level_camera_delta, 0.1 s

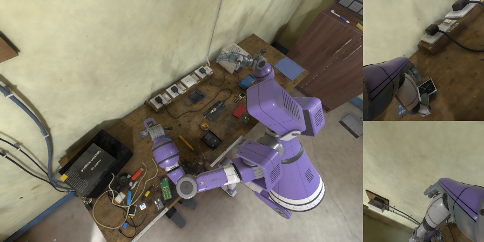R 292 639 668, -67 -17 -72, -73 3 68, 96, tips 15 -12 123, 21 106 124, 4 106 125, -13 107 122. L -110 962 409, -1 100 1, 49 1 -87, 19, tips 16 -23 107, 17 -71 107, 6 -44 74, -10 -40 66. Camera 1618, 6 90 44, 100 -7 0

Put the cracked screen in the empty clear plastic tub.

R500500500 L500507500500500500501t500500500i500500500m500500500r500500499
